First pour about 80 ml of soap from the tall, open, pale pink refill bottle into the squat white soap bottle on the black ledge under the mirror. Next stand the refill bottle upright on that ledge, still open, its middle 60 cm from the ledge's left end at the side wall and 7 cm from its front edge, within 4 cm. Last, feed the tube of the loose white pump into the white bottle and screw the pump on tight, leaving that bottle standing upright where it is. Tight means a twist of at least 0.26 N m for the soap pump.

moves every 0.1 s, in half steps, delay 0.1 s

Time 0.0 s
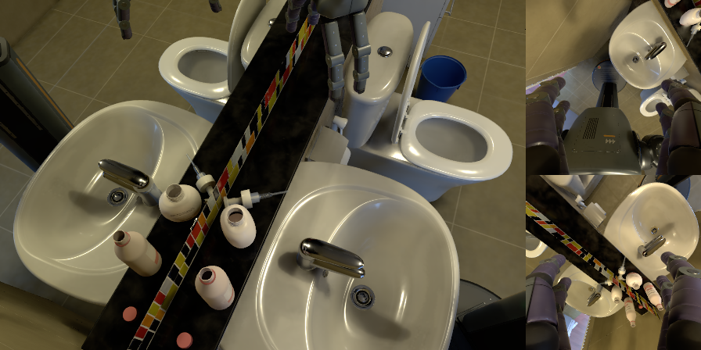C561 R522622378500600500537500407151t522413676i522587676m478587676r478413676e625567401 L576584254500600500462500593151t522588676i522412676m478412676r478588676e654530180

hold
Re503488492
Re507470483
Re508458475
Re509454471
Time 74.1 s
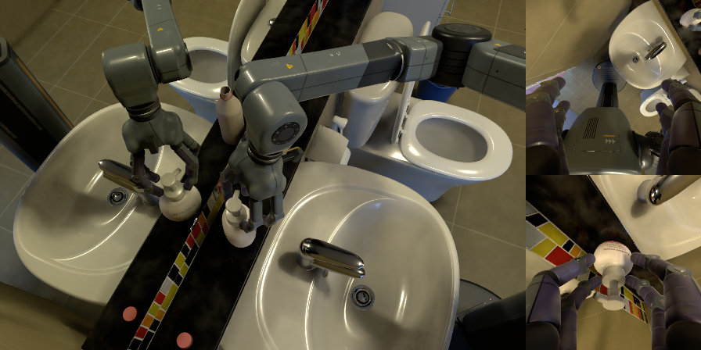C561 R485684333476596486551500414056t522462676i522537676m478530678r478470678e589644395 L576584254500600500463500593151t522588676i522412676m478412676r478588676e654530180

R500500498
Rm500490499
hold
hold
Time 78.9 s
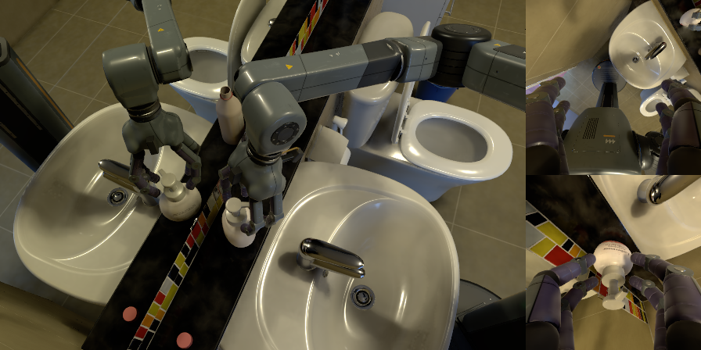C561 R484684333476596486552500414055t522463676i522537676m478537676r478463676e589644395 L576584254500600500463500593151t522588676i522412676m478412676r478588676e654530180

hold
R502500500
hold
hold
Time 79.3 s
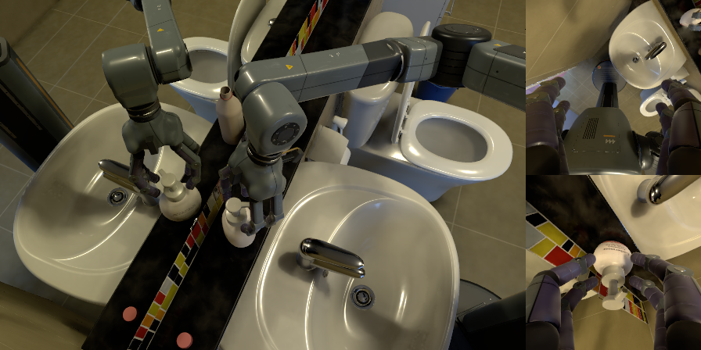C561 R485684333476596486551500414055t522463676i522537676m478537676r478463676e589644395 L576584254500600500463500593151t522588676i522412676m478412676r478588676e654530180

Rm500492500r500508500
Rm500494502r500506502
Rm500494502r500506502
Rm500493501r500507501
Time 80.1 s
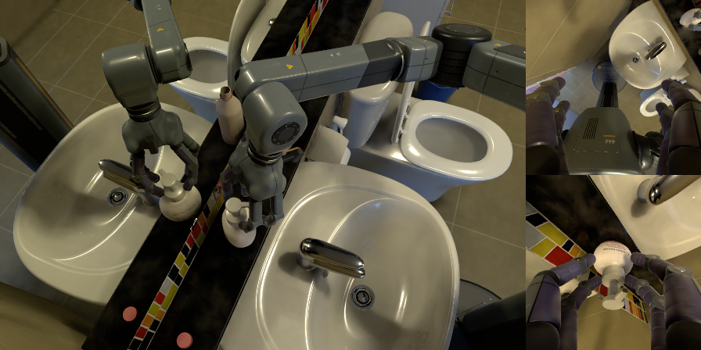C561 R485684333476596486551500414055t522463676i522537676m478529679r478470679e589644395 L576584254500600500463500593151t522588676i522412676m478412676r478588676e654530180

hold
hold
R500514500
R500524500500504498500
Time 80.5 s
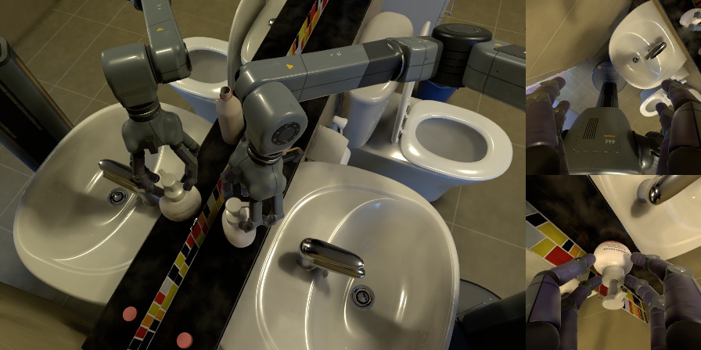C561 R485684333476596486551500414055t522463676i522537676m478528679r478470679e589644395 L576584254500600500463500593151t522588676i522412676m478412676r478588676e654530180

R503524496500522498500
R503522492500544498500
R502520486501566496500
R503518484501582496500e476522476
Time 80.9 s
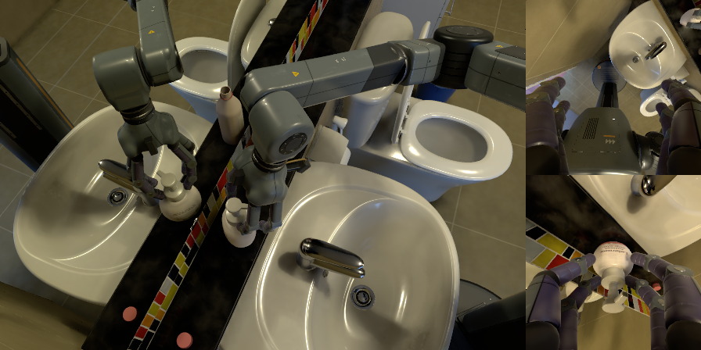C561 R485685331472596491531500405055t522463676i522537676m478528678r478470679e590645395 L577584254500600500462500593151t522588676i522412676m478412676r478588676e654530180

R499516482501588496500e468532462
R497516481501590496500e460538451
R493514481501592496500
R489514482501590496500
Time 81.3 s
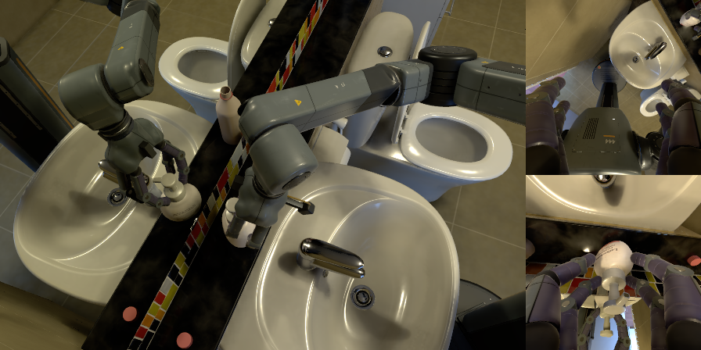C561 R485686328473596509466499406055t522463676i522537676m478529678r478471679e584650388 L577584254500600500463500593151t522588676i522412676m478412676r478588676e654530180

R488514486501578496500
R489512490500562498500
R495512495500536498500
hold
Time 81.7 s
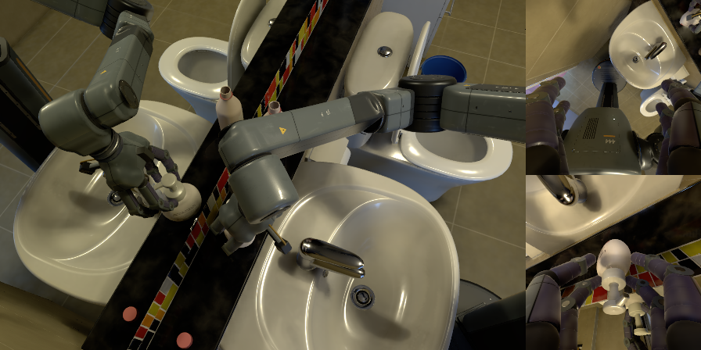C561 R483686325481596521424499435055t522463676i522537676m478529678r478471679e574656376 L576584254500600500463500593151t522588676i522412676m478412676r478588676e654530180

R500512502
hold
hold
hold
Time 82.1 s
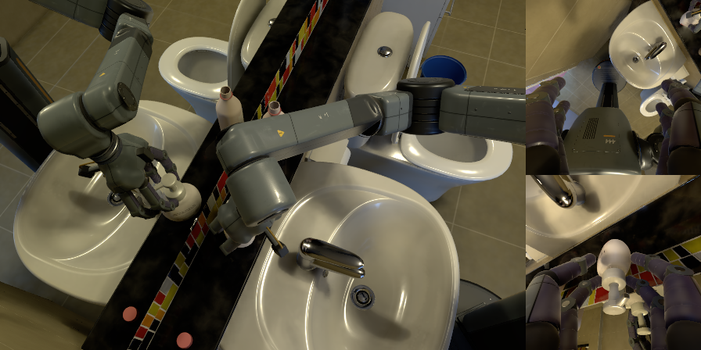C561 R483686325481596522423499437055t522463676i522537676m478529678r478471679e573656375 L577584254500600500462500593151t522588676i522412676m478412676r478588676e654530180

R500512502498502498500
hold
hold
hold
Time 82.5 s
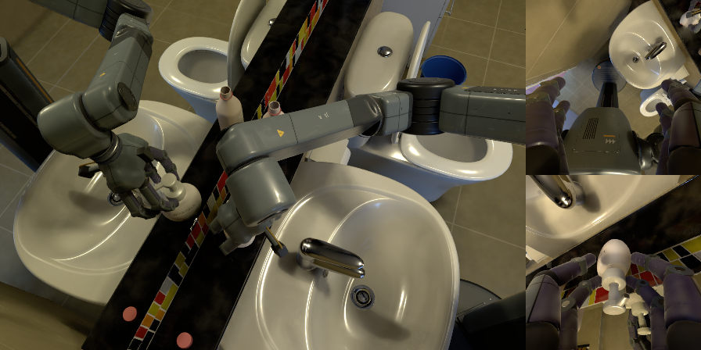C561 R483686325481596522422499437055t522463676i522537676m478529678r478471679e574656375 L576584254500600500462500593151t522588676i522412676m478412676r478588676e654530180

hold
hold
hold
hold
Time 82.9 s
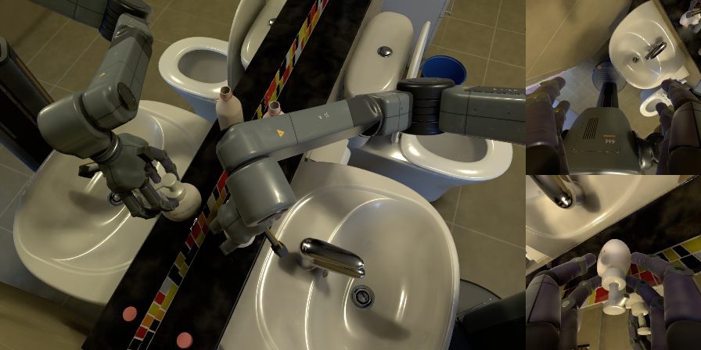C561 R483686325481596522422499437055t522463676i522537676m478529678r478471679e574656375 L576584254500600500463500593151t522588676i522412676m478412676r478588676e654530180

hold
hold
hold
hold
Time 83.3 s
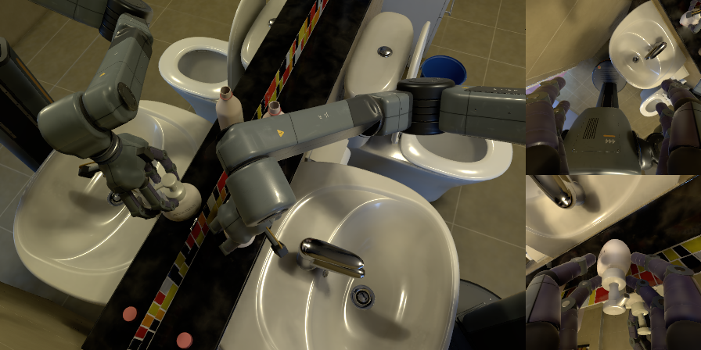C561 R483686325481596522422499437055t522463676i522537676m478529678r478471679e574656375 L576584254500600500463500593151t522588676i522412676m478412676r478588676e654530180

hold
hold
hold
hold
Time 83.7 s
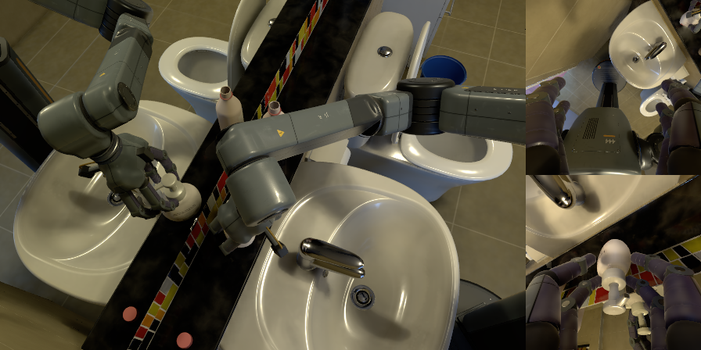C561 R483686325481596522422499437055t522463676i522537676m478529678r478471679e574656375 L576584254500600500463500593151t522588676i522412676m478412676r478588676e654530180

hold
hold
hold
hold
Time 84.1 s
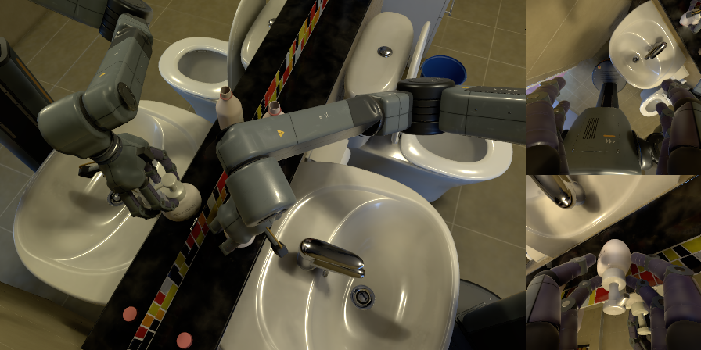C561 R483686325481596522422499437055t522463676i522537676m478529678r478471679e574656375 L576584254500600500463500593151t522588676i522412676m478412676r478588676e654530180

hold
hold
hold
hold
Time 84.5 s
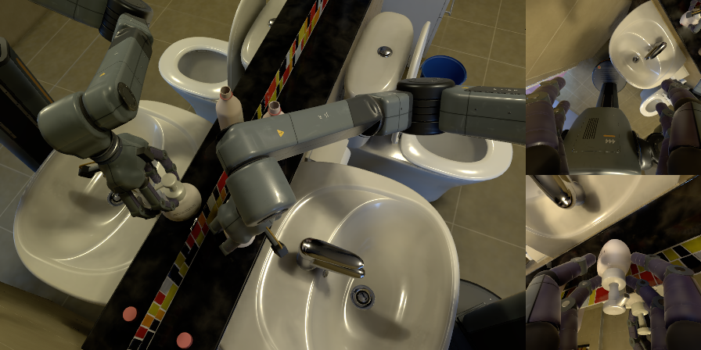C561 R483686325481596522422499437055t522463676i522537676m478529678r478471679e574656375 L576584254500600500463500593151t522588676i522412676m478412676r478588676e654530180

hold
hold
hold
hold
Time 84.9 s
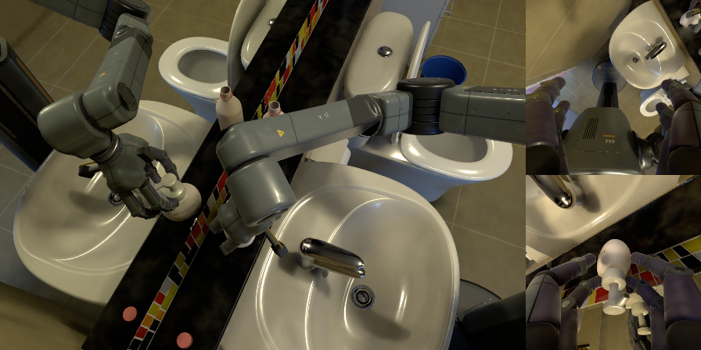C561 R483686325481596522422499437055t522463676i522537676m478529678r478471679e574656375 L576584254500600500463500593151t522588676i522412676m478412676r478588676e654530180

hold
hold
hold
hold
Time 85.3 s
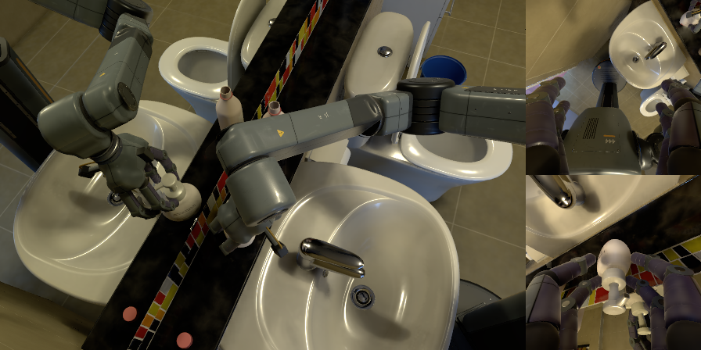C561 R483686325481596522422499437055t522463676i522537676m478529678r478471679e574656375 L576584254500600500463500593151t522588676i522412676m478412676r478588676e654530180

hold
hold
hold
hold
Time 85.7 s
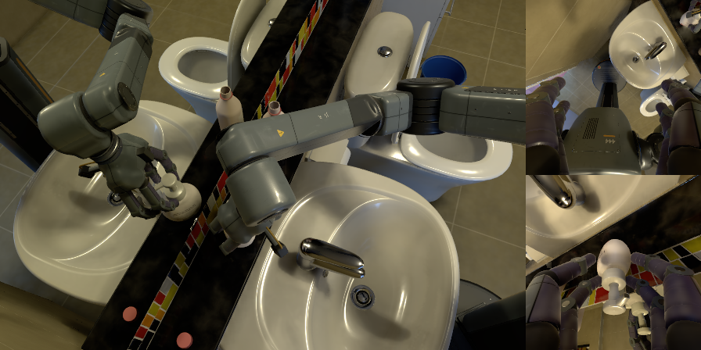C561 R483686325481596522422499437055t522463676i522537676m478529678r478471679e574656375 L576584254500600500463500593151t522588676i522412676m478412676r478588676e654530180

hold
hold
hold
hold
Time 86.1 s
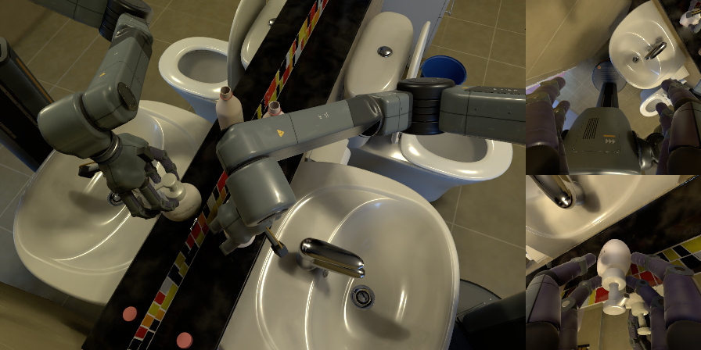C561 R483686325481596522422499437055t522463676i522537676m478529678r478471679e574656375 L576584254500600500463500593151t522588676i522412676m478412676r478588676e654530180

hold
hold
Rm500494499r500505499
Rm500499500r500501500
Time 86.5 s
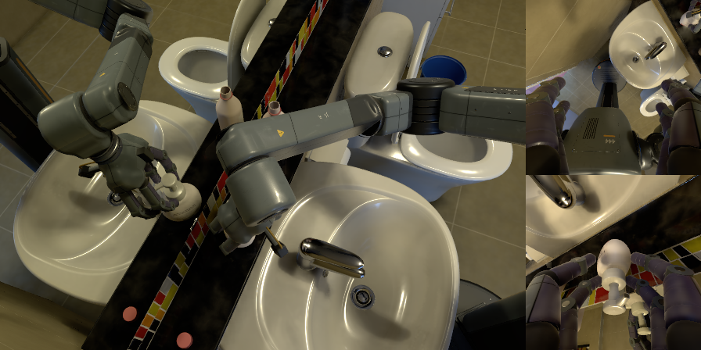C561 R483686325481596522422499437055t522463676i522537676m478529678r478471679e574656375 L576584254500600500463500593151t522588676i522412676m478412676r478588676e654530180

Rt500499500i500501500m500501500r500499500
Rt500497500i500503500m500502500r500497500
Rt500495500i500505500m500503500r500496500
Rt500498500i500502500
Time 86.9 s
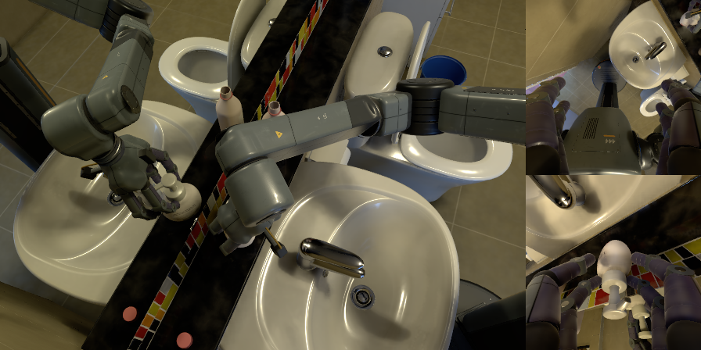C561 R483687326482596521422500437059t522461676i522539676m478532679r478469679e574657375 L576584254500600500463500593151t522588676i522412676m478412676r478588676e654530180

Rt500502500i500498500
Rt500504500i500496500m500506498r500495498
Rt500504500i500496500m500504498r500495498
Rr500497498
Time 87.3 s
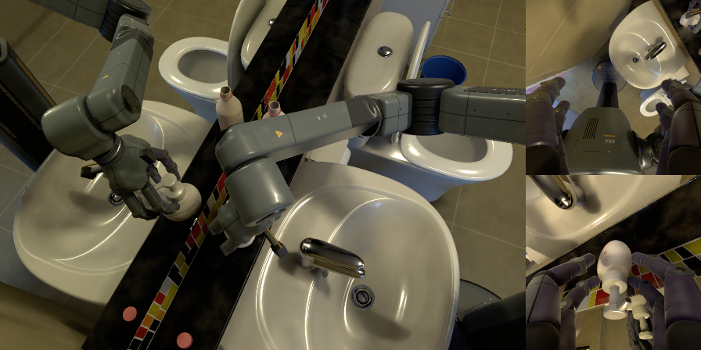C561 R483687326483596521422500437056t522462676i522538676m478536678r478465678e574657375 L576584254500600500463500593151t522588676i522412676m478412676r478588676e654530180

R500496502500494500500m500500499
R501488504500478500500m500499499r500501499
R503482509502458502500
R504480515502438502500
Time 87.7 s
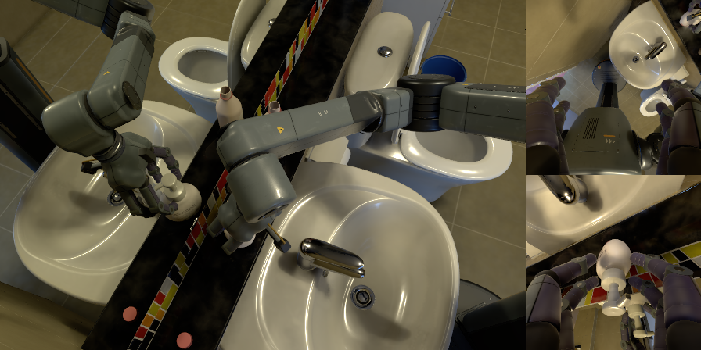C561 R483686326480596519430500429053t522464676i522536676m478536676r478464676e574656376 L576584254500600500463500593151t522588676i522412676m478412676r478588676e654530180

R501484518500422502500e536470553
R497488518500416502500e538470551
R493494515500414502500e535470544
R490494511500414502500e529472535
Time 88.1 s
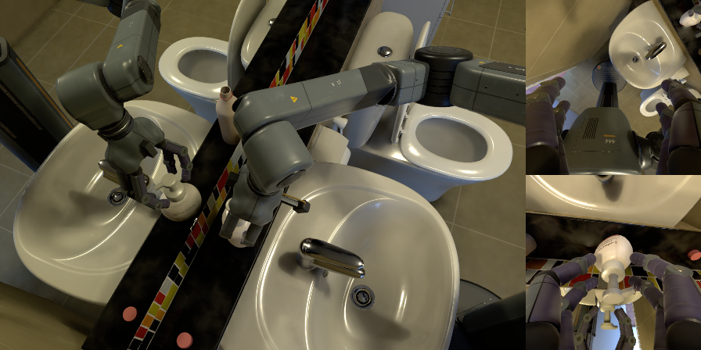C561 R483683329471595505481500402053t522464676i522536676m478536676r478464676e581649387 L576584254500600500463500593151t522588676i522412676m478412676r478588676e654530180

R489494506500422502500e520480524
R491496505500440502500
R493498503500460502500
R498498500500480500500
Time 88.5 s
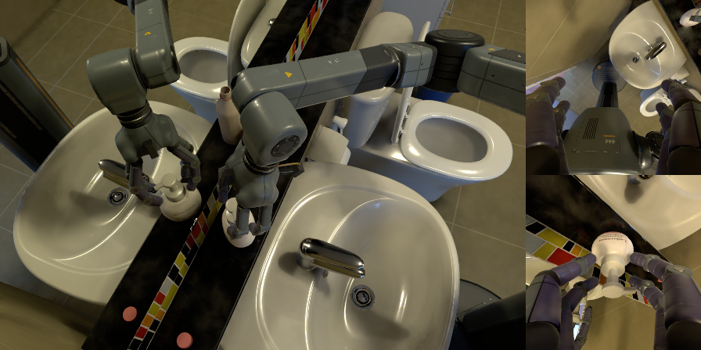C561 R481682330471595490533500405053t522464676i522536676m478536676r478464676e586645393 L576584254500600500462500593151t522588676i522412676m478412676r478588676e654530180

R500500500
hold
hold
hold
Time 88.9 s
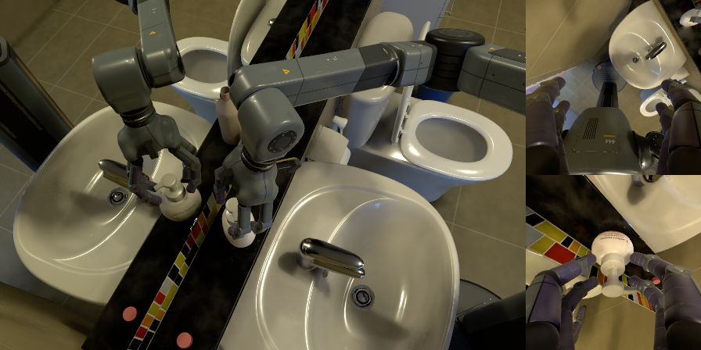C561 R480682330472595488538500407053t522464676i522536676m478536676r478464676e586644393 L576584254500600500463500593151t522588676i522412676m478412676r478588676e654530180

hold
hold
hold
hold
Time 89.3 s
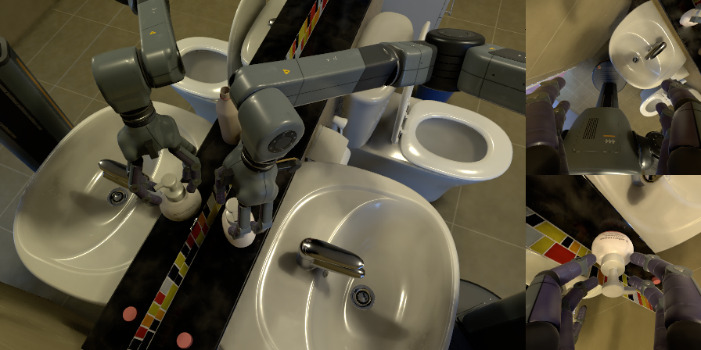C561 R480682330472595488537500407053t522464676i522536676m478536676r478464676e586644393 L576584254500600500463500593151t522588676i522412676m478412676r478588676e654530180

hold
Rt500511502i500494502m500494502r500506502
hold
Rt500513501i500494502m500494502r500506502
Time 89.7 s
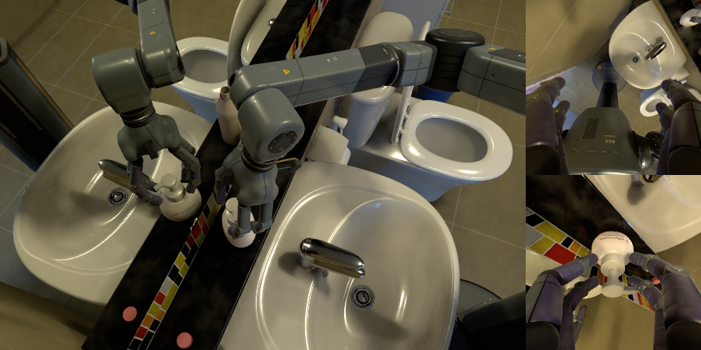C561 R480682330472595488537500407045t522470678i522534678m478534677r478466677e586644393 L576584254500600500463500593151t522588676i522412676m478412676r478588676e654530180

Rt500516498i500491500m500492501r500508501
Ri500490499m500491500r500509500
Rt500513497i500490499m500490499r500510499
Rt500514495i500490498m500489498r500511498
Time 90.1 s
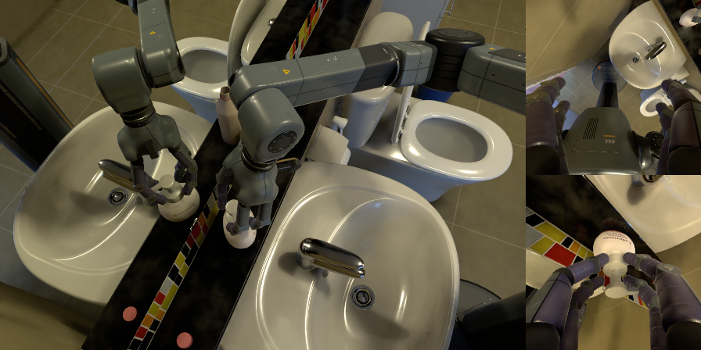C561 R480682330472595488537500407018t522486677i522524678m478525678r478476678e586644393 L576584254500600500463500593151t522588676i522412676m478412676r478588676e654530180

Rt500513495i500490498m500489497r500510498
Rt500510495i500490498m500489497r500508498
Rt499507496i500490498r500507499
Rt498505496r500510498
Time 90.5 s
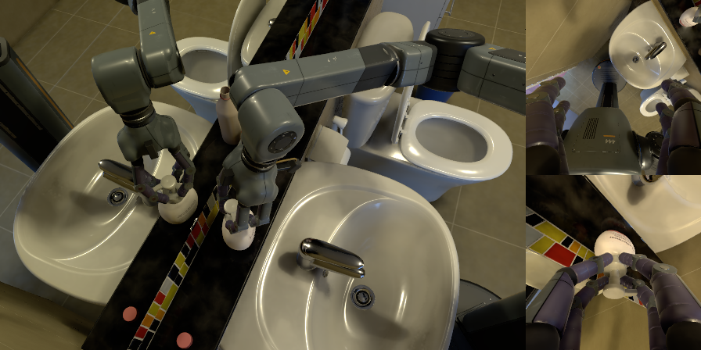C561 R480682330471595488537500407008t523491675i522518678m478521678r478484677e586644393 L576584254500600500463500593151t522588676i522412676m478412676r478588676e654530180

Rt498503497i499492498r500511497
R502500500500500500500
Rt500498502r500506497
R500506500t500496503r500508496
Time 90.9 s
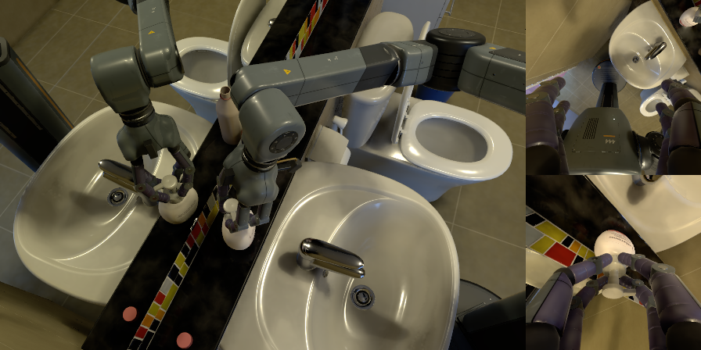C561 R480681330471595489537500407008t522490675i522517678m478519677r478484678e586644393 L576584254500600500463500593151t522588676i522412676m478412676r478588676e654530180

R498516500t499496504r500511496
R498524502500506498500i500495498m500495499r500513495
R498524502500522498500t498499501
R498524502500536498500t498500499i500494498m500494498
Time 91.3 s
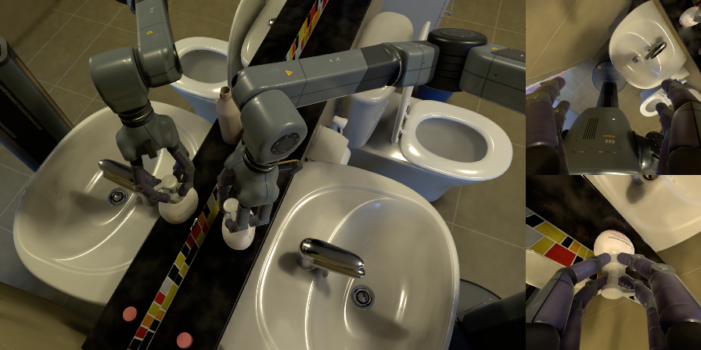C561 R481682330470595489534500406009t522488678i522516678m478518677r478483678e586644393 L577583254500600500463500593151t522588676i522412676m478412676r478588676e654530180

R498524502500542498500
R496526501500540498500
R496536501501536496500t500500499r500509497
R496540501501534496500t500501499r500512496
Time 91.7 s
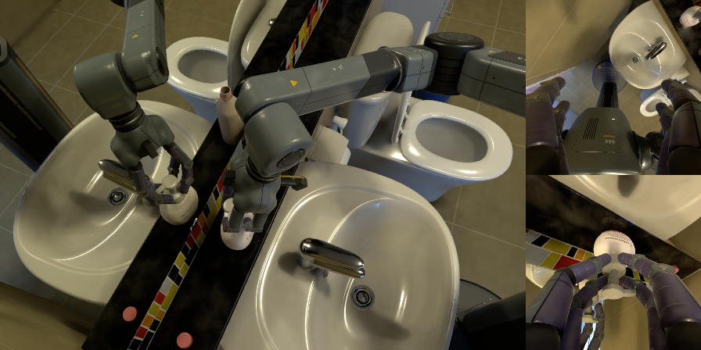C561 R480682329467594498506500400009t522488676i522517678m478519677r478483677e585645392 L577584253500600500462500593151t522588676i522412676m478412676r478588676e654530180

R497542504499538496500
R497540504499542494500e488528476
R495540505499546494500t500499501
R495540503499546494500r500511497
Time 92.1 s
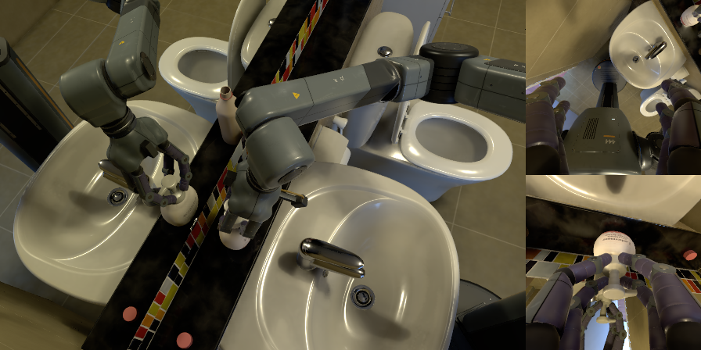C561 R480682329467594507478499403009t522489675i522518678m478520676r478484676e582648388 L577584253499600500463500593151t522588676i522412676m478412676r478588676e654530180

R497540504499546492500
R499540504499546492500
R500540502499546494500
R500540502497544493500
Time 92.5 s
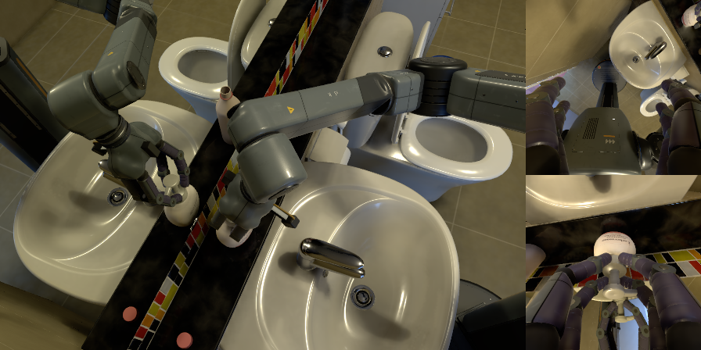C561 R480682329471594517447499415009t523489676i522518678m478520676r478484676e578651383 L577584253499600500463500593151t522588676i522412676m478412676r478588676e654530180

R500540502497536491500
R500540502497526491500
R502540502497514493500
hold
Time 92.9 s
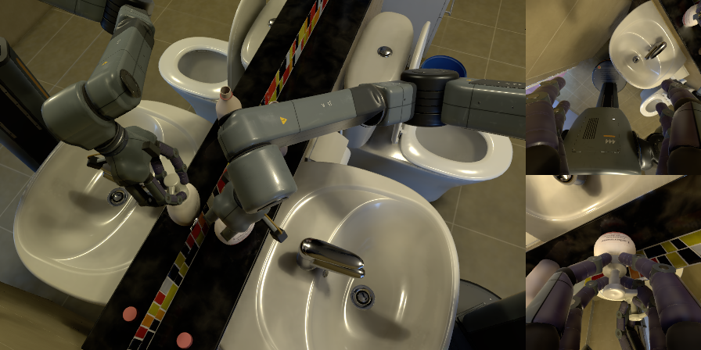C561 R479682330475594523429499430010t523489676i522518678m478520676r478484676e574654378 L577584253500600500463500593151t522588676i522412676m478412676r478588676e654530180

hold
hold
hold
R502540500
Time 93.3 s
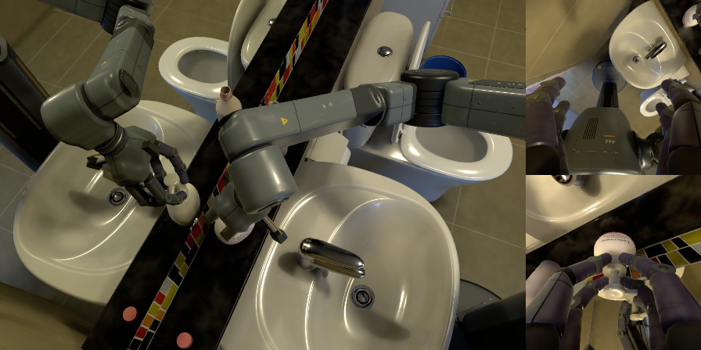C561 R480682330475594524428498430010t523489676i522518678m478520676r478484676e574654378 L577583254500600500462500593151t522588676i522412676m478412676r478588676e654530180

hold
hold
hold
hold
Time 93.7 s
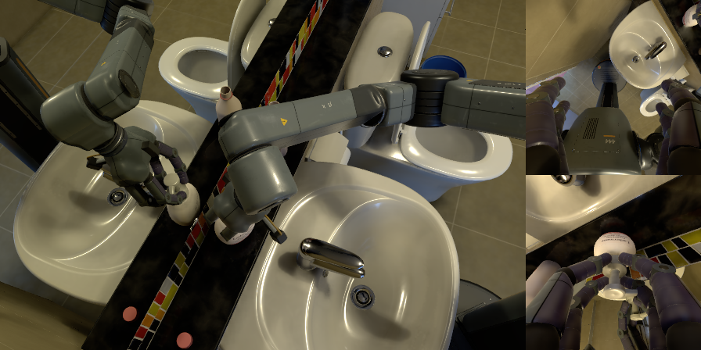C561 R480682330475594524428499430010t523489676i522518678m478520676r478484676e574654378 L577583253500600500462500593151t522588676i522412676m478412676r478588676e654530180

hold
hold
hold
hold
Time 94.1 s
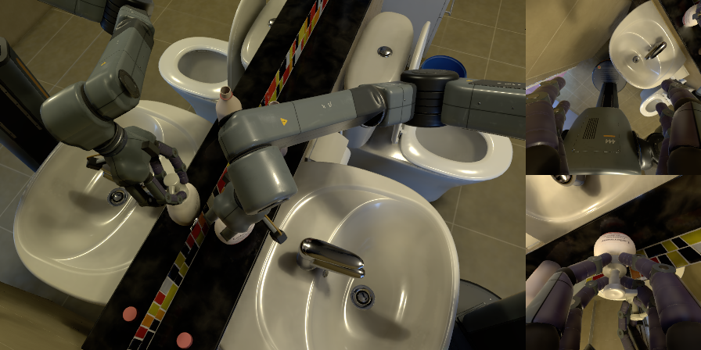C561 R480682330475594524428499430010t523489676i522518678m478520676r478484676e574654378 L577583253500600500462500593151t522588676i522412676m478412676r478588676e654530180

hold
hold
hold
hold
